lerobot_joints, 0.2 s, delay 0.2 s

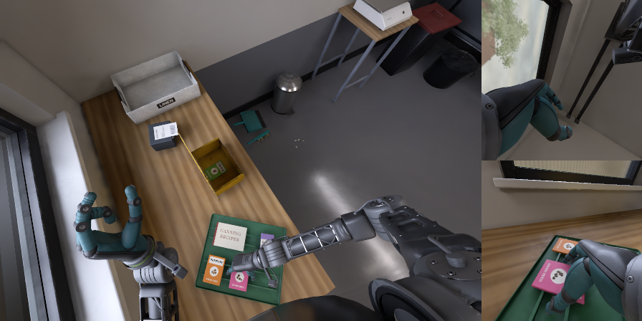R joints 15 37 -96 102 20 -18 36, 85 31 21, -43 27 -86, 54 84 0, 61, tips 15 -5 124, 15 99 126, 6 43 74, -10 40 66. L joints -31 5 -16 138 9 46 32, 346 147 595, 71 -46 54, 12 -67 -73, 25, tips 15 -19 124, 16 -75 126, 6 -44 74, -10 -40 66. Torso joints 758. Base. Head -22 68. Camera 213 -21 897, 35 -14 -93, -37 -93 0
{"right_j1.pos": 15.3, "right_j2.pos": 37.0, "right_j3.pos": -95.7, "right_j4.pos": 101.5, "right_j5.pos": 19.6, "right_j6.pos": -17.9, "right_j7.pos": 36.5, "right_grip.pos": 64, "right_thumb_x.pos": 14.7, "right_thumb_y.pos": -5.0, "right_thumb_z.pos": 124.4, "right_index_x.pos": 14.6, "right_index_y.pos": 98.8, "right_index_z.pos": 125.5, "right_middle_x.pos": 6.0, "right_middle_y.pos": 43.3, "right_middle_z.pos": 74.1, "right_ring_x.pos": -10.1, "right_ring_y.pos": 40.0, "right_ring_z.pos": 65.6, "left_j1.pos": -31.0, "left_j2.pos": 5.0, "left_j3.pos": -16.0, "left_j4.pos": 137.6, "left_j5.pos": 8.6, "left_j6.pos": 46.2, "left_j7.pos": 31.9, "left_grip.pos": 26, "left_thumb_x.pos": 15.1, "left_thumb_y.pos": -19.5, "left_thumb_z.pos": 124.4, "left_index_x.pos": 15.5, "left_index_y.pos": -74.6, "left_index_z.pos": 125.6, "left_middle_x.pos": 6.2, "left_middle_y.pos": -43.7, "left_middle_z.pos": 73.9, "left_ring_x.pos": -10.2, "left_ring_y.pos": -40.1, "left_ring_z.pos": 66.0, "t1.pos": 757.6, "forward.pos": 0.0, "left.pos": 0.0, "turn_left.pos": 0.0, "pan.pos": -21.8, "tilt.pos": 67.7}

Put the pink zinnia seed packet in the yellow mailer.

{"right_j1.pos": 15.2, "right_j2.pos": 36.4, "right_j3.pos": -95.9, "right_j4.pos": 100.3, "right_j5.pos": 19.7, "right_j6.pos": -17.2, "right_j7.pos": 36.3, "right_grip.pos": 63, "right_thumb_x.pos": 14.8, "right_thumb_y.pos": -5.0, "right_thumb_z.pos": 124.4, "right_index_x.pos": 14.7, "right_index_y.pos": 98.8, "right_index_z.pos": 125.6, "right_middle_x.pos": 6.0, "right_middle_y.pos": 43.3, "right_middle_z.pos": 74.2, "right_ring_x.pos": -10.2, "right_ring_y.pos": 40.6, "right_ring_z.pos": 65.3, "left_j1.pos": -31.1, "left_j2.pos": 5.0, "left_j3.pos": -16.0, "left_j4.pos": 137.7, "left_j5.pos": 8.6, "left_j6.pos": 46.2, "left_j7.pos": 32.0, "left_grip.pos": 25, "left_thumb_x.pos": 15.1, "left_thumb_y.pos": -19.6, "left_thumb_z.pos": 124.6, "left_index_x.pos": 15.0, "left_index_y.pos": -74.0, "left_index_z.pos": 125.2, "left_middle_x.pos": 6.2, "left_middle_y.pos": -43.7, "left_middle_z.pos": 74.1, "left_ring_x.pos": -10.2, "left_ring_y.pos": -40.2, "left_ring_z.pos": 65.7, "t1.pos": 757.6, "forward.pos": 0.2, "left.pos": 0.0, "turn_left.pos": 0.0, "pan.pos": -21.8, "tilt.pos": 67.7}
